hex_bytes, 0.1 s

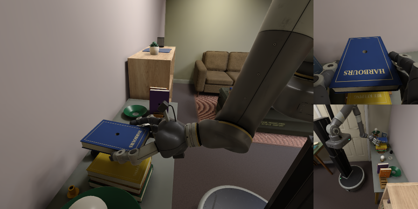R -74 306 345, -90 35 25, 30 9 95, 108, tips 0 -67 176, 30 61 178, 0 64 178, -30 95 176. Base. Camera 510, 1 46 89, 100 -2 0

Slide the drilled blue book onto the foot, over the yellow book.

7F28028018037EE80C62A800800800800800800800800800800800800800800800
